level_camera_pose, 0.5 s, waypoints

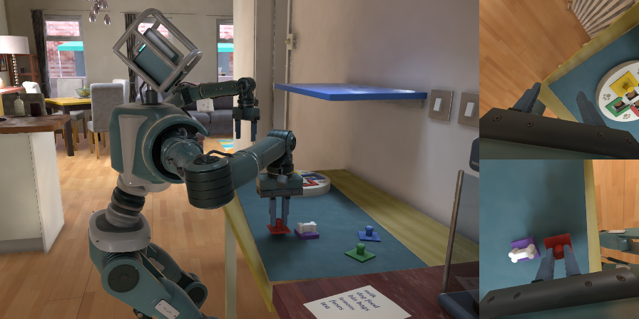R 103 401 944, 1 100 0, -98 1 -18, 19. L 25 299 1561, 0 100 0, 74 0 -67, 70. Base. Camera 459, 0 24 97, 100 0 0
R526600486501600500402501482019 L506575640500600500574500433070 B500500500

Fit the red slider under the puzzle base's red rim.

R529593509500600500402500480010
